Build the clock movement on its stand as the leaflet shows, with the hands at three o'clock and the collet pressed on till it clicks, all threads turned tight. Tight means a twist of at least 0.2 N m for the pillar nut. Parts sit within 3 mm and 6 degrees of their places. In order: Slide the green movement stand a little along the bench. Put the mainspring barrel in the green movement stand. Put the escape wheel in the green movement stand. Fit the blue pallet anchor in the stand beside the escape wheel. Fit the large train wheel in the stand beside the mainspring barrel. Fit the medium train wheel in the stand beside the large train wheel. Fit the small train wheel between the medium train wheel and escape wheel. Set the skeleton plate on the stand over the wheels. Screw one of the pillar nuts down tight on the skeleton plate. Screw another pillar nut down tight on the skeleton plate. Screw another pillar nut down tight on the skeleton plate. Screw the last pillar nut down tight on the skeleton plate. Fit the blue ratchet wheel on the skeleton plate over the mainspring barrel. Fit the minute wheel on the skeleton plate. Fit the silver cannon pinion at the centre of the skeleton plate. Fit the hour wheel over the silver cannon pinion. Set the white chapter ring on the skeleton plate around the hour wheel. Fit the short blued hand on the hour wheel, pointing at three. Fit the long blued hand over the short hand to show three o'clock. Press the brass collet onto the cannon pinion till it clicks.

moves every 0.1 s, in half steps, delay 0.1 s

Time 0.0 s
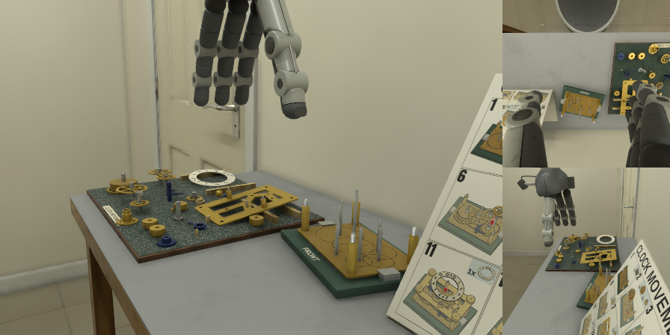C513 R499506375500600500455500589152t500408676i530590678m500590678r470590678e430377335

hold
B505500500
B516500500
B526500500
B527500500
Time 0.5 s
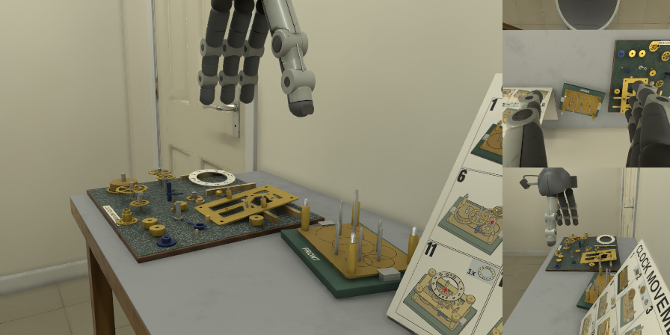C513 R502506377500600500455500589152t500408676i530590678m500590678r470590678e433377336

B516500500
hold
hold
hold
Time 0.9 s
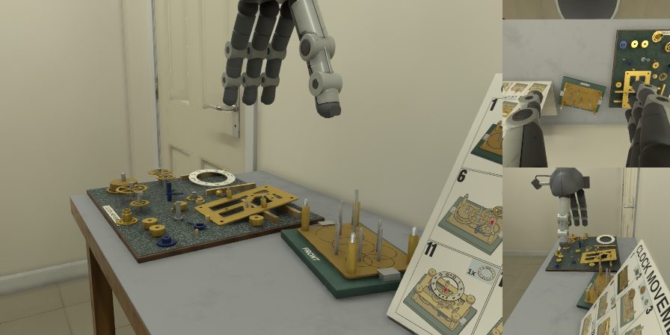C513 R508506380500600500455500589152t500408676i530590678m500590678r470590678e440378340

hold
hold
hold
hold
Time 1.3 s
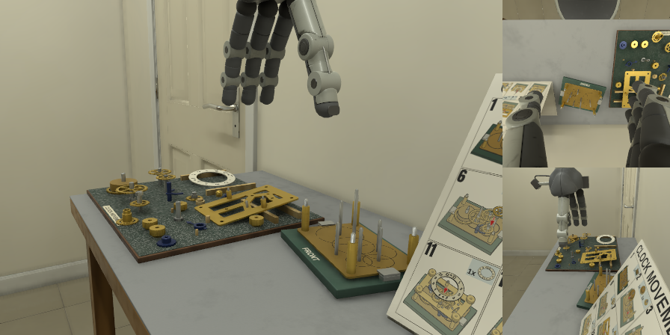C513 R508506380500600500455500589152t500408676i530590678m500590678r470590678e439377340

hold
R504504501500508500500t500502500i500498500m500498500r500498500
R508506502500516500500t500503501i500499500m500499500r500499500
R513510505500524500500t500511504i500495502m500495502r500495502
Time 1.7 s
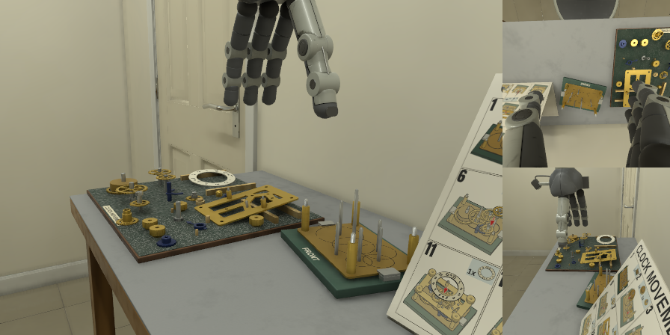C513 R508507380500600500459500591152t500409676i530589678m500589678r470589678e440378340

R519514506500532500500t500502501i500499500m500499500r500499500
R519516506500536500500t500509503i500495502m500495502r500495502
R519516508500534500500t500515504i500492502m500492502r500492502
R519516506500534500500t500497499i500501500m500501500r500501500
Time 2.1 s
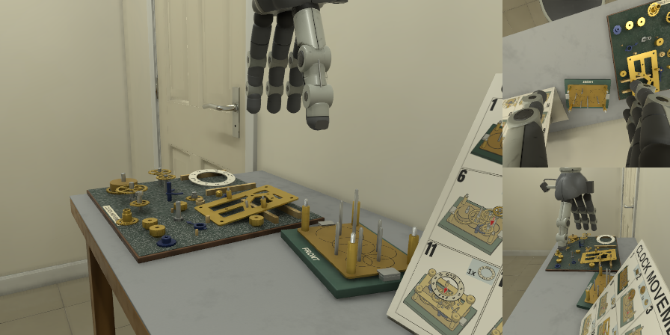C513 R512510381500600500482500598145t500416679i530585680m500585680r470585680e443380343

R521516506500536498500t500501500i500499500m500499500r500499500
R519516506500536498500t500492496i500504498m500504498r500504498
R519514506500536500500t500502500i500499500m500499500r500499500
R519514506500534500500t500509502i500496501m500496501r500496501
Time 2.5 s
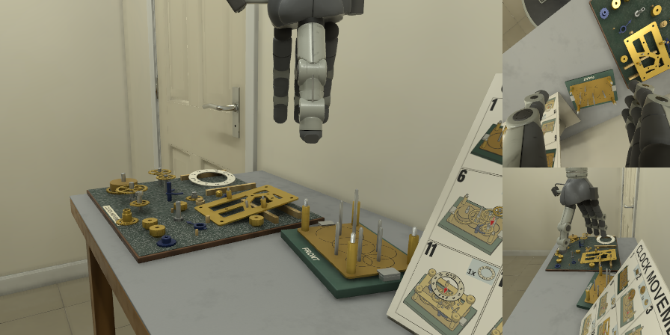C513 R516513383500600500509500600144t500417679i530584680m500584680r470584680e447383347

R519516506500534500500t500495498i500502499m500502499r500502499
R519516508500536500500
R519516506500536498500i500504498m500504498r500504498
R519516506502534498500t500495498
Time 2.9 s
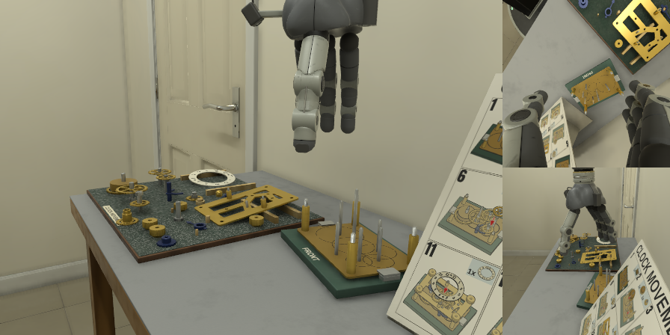C513 R521517384500600500539501592149t500414677i530586679m500586679r470586679e451387351

R519514506502534500500
R519516506500536500500
R519516506500536500500
R519516506500534500500
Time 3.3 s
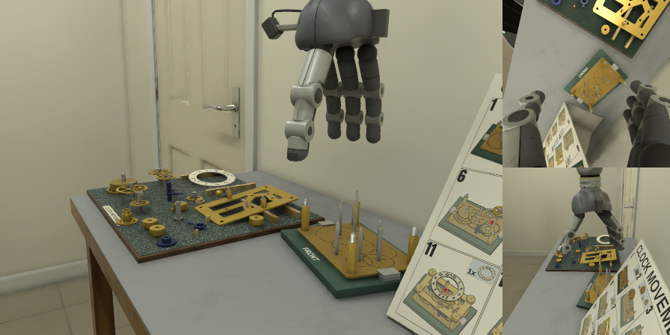C513 R525520385500600500560500580151t500412676i530586678m500586678r470586678e453390354

R519514506500534498500
R519516506500534498500
R519516508500536500500
R519516506500536500500
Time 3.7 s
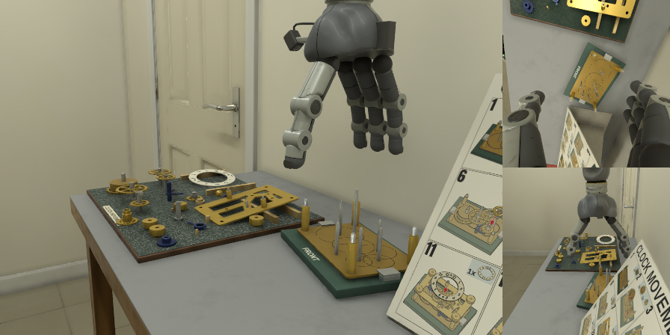C513 R529524387500600500579500561151t500412676i530586678m500586678r470586678e456394358

R521514506500534498500
R519516506500534500500
R517514508500534500500
R513512505500528500500
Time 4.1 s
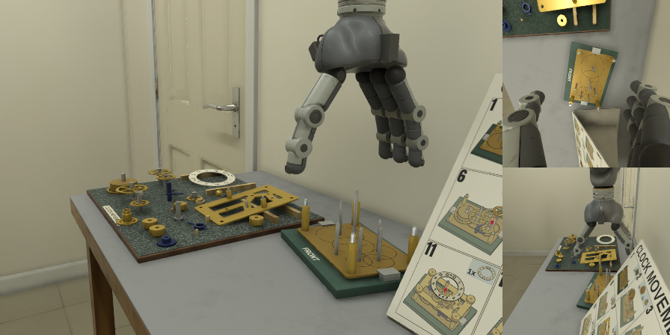C513 R534527388499600500593501537151t500412676i530586678m500586678r470586678e459398362

R510508502500518498500
R506504499500508498500
R502500500
R500500500500500500500
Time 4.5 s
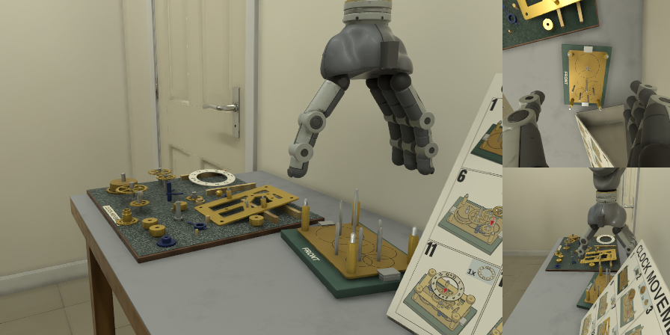C513 R536529389500600500597500526151t500412676i530586678m500586678r470586678e460401365

hold
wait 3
R498510500
R498526500
R498546498
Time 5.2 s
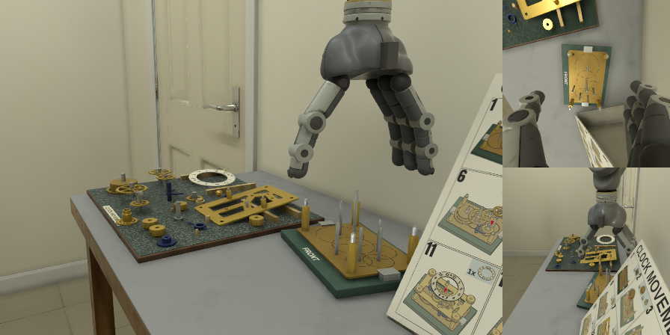C513 R536530389500600500597500526151t500412676i530586678m500586678r470586678e460401365

R500562498
R498572500
R498576500e525540517
R500570500e523540517
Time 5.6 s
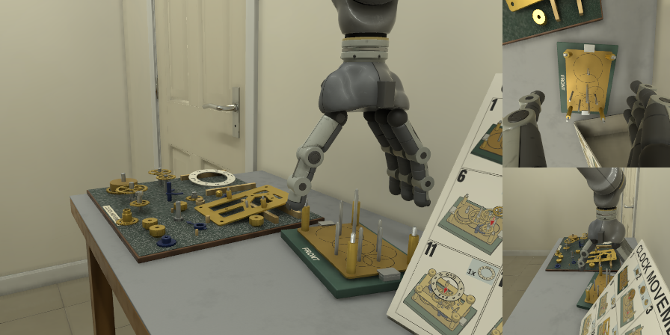C513 R535542389500600500597500526151t500412676i530586678m500586678r470586678e465407367

R500560500e520536510
R500546500e515526505
R500532500e511520504
R500524500e508514502
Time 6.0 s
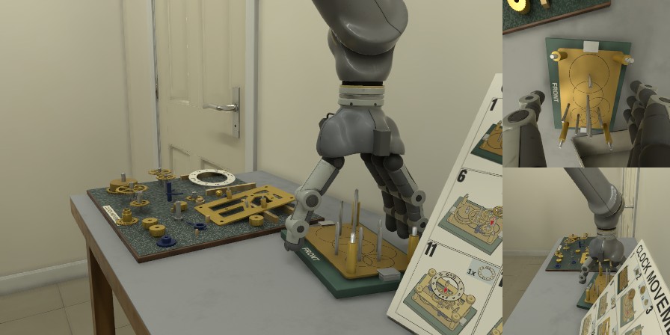C513 R535556389500600500597500526151t500412676i530586678m500586678r470586678e469415370

R500520500e506512501
R500512500e504506501
Re502502500
hold
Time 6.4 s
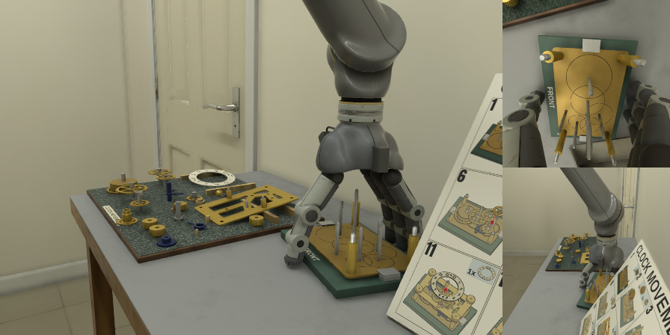C513 R535560389500600500597500526151t500412676i530586678m500586678r470586678e471418370

hold
Rt500508500i500492500m500492500r500492500
Rt500507501i500499501m500499501r500499501
Rt500512503i500494502m500494502r500494502
Rt500522505i500490503m500490503r500490503
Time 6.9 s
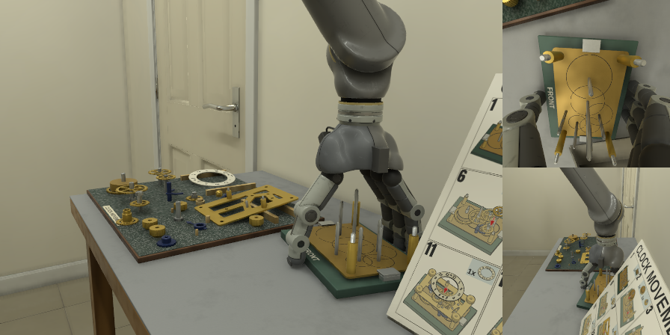C513 R535560389500600500597500526143t500416676i530582679m500582679r470582679e471418370

Rt500531505i500484503m500484503r500484503
hold
Rt500531503i500486502m500486502r500486502
hold
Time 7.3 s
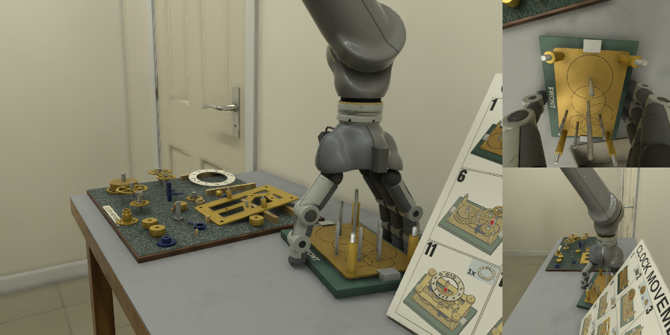C513 R535560389499600500597501526138t500419678i530580679m500580679r470580679e471418370

R500500498500504498500t500531504
R495498497500510498500i500485503m500485503r500485503
R489498496500516498500
R481498492500524498500
R473500490500532498500
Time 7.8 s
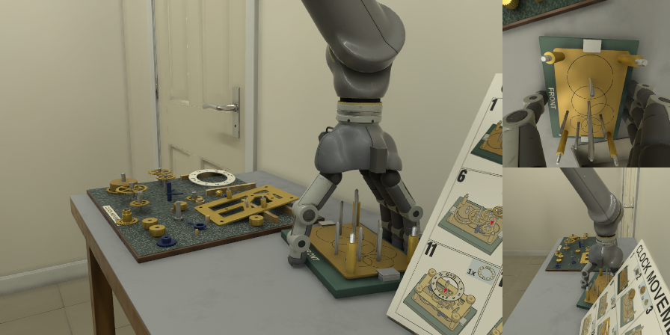C513 R535560389500600500597500523138t500420678i530580679m500581679r470581679e471418371

R468500487500538498500t500527503i500483503m500482503r500481503
R464498486500540498500i500481504m500480504r500478504
R462498486500540498500t500527503i500483504m500482504r500481504
R464498488500538498500
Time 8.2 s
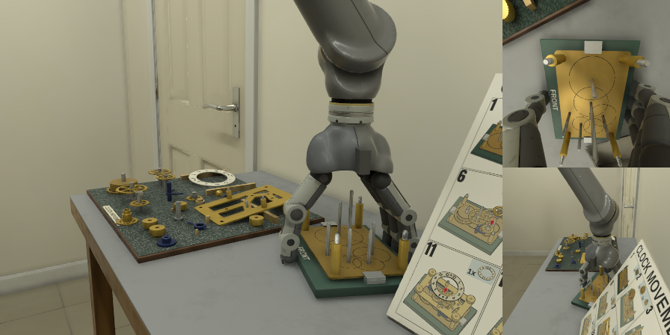C513 R531561387500600500600500506138t500423678i530583678m500584678r470585678e468416372

R465498491500534498500
R471498492500530498500
R475498493498524500500
R479498494498518500500
